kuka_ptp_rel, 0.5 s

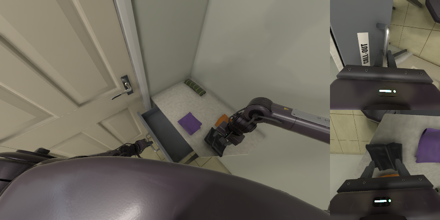R joints 85 66 -110 120 -69 -14 0, 362 -266 887, 0 1 -100, 62 78 0, 61. L joints -1 52 -67 91 10 -1 -57, 332 148 682, 52 -52 -67, -48 48 -74, 12. Torso joints 790. Base. Head 9 57. Camera 126 8 1487, 53 8 -84, 15 -99 0

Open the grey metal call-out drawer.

R: PTP_REL {A1 -0.01, A2 -0.04, A3 -0.01, A4 -0.12, A5 0.03, A6 0.05, A7 -0.08}
L: PTP_REL {A1 -2.79, A2 3.12, A3 -0.21, A4 0.81, A5 2.46, A6 2.70, A7 0.13}
L: GRIP(0.4)
